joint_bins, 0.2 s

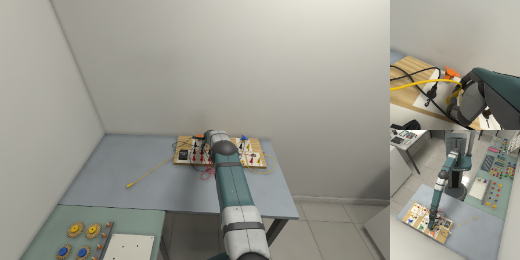R joints 19 80 47 10 24, 808 -228 34, 20 19 -96, 79 -61 4, 1, tips 17 34 107, 19 56 109, 6 45 64. Torso joints 710. Base. Camera 19 142 873, 72 -29 -63, -37 -93 0

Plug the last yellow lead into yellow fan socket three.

128 132 124 129 128 0 129 128 127 128 128 127 128 128 127 128 128 128 128
